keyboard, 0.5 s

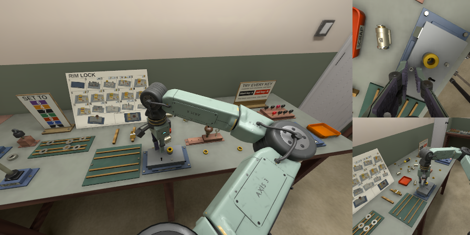R -67 435 351, 0 100 0, 55 0 -83, 14. Base. Camera 490, 0 61 79, 100 0 0

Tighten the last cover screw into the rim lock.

> d6 s1 q63
